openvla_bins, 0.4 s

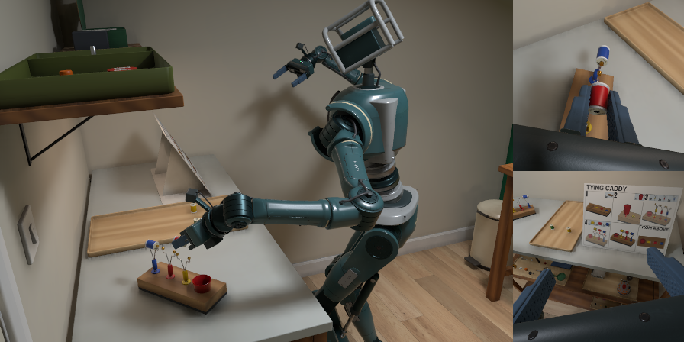R 119 -384 1827, -74 60 -31, -61 -41 68, 110. L -185 172 1063, -69 41 59, 50 -32 80, 20. Base. Camera 1536, -4 -93 -36

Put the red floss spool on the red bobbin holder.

128 128 128 128 128 128 255 105 135 146 127 128 132 1 128 128 128
